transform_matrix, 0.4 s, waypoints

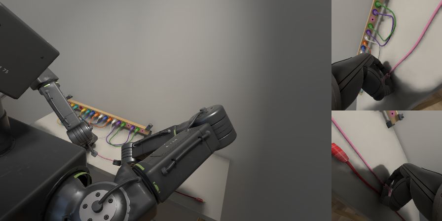R 450 -168 -1, -1 -33 -95, 100 -2 0, 1, tips 14 28 89, 16 48 91, 5 36 60, -8 34 53, -18 33 48. L 455 142 -2, -1 39 -92, -100 -1 0, 1, tips 15 -28 89, 16 -48 90, 6 -36 60, -8 -34 54, -18 -33 48. Base. Camera -112 -333 647, 84 23 -50, 35 -92 16
right matrix: 0.022 1.000 -0.005 0.450 0.945 -0.022 -0.327 -0.168 -0.327 0.002 -0.945 -0.001; gripper: 0.001; thumb: 0.014 0.028 0.089; index: 0.016 0.048 0.091; middle: 0.005 0.036 0.060; ring: -0.008 0.034 0.053; little: -0.018 0.033 0.048
left matrix: 0.007 -1.000 -0.006 0.455 -0.923 -0.009 0.386 0.142 -0.386 0.003 -0.923 -0.002; gripper: 0.001; thumb: 0.015 -0.028 0.089; index: 0.016 -0.048 0.090; middle: 0.006 -0.036 0.060; ring: -0.008 -0.034 0.054; little: -0.018 -0.033 0.048
base: 0.000 0.000 0.000

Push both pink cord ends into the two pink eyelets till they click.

right matrix: 0.021 1.000 -0.008 0.450 0.945 -0.022 -0.327 -0.165 -0.327 -0.001 -0.945 0.028; gripper: 0.000; thumb: 0.015 0.033 0.088; index: 0.016 0.042 0.089; middle: 0.005 0.036 0.056; ring: -0.008 0.034 0.051; little: -0.017 0.034 0.046
left matrix: 0.006 -1.000 -0.009 0.455 -0.922 -0.009 0.387 0.139 -0.387 0.006 -0.922 0.027; gripper: 0.000; thumb: 0.015 -0.033 0.087; index: 0.017 -0.042 0.088; middle: 0.006 -0.036 0.056; ring: -0.008 -0.034 0.051; little: -0.017 -0.034 0.046
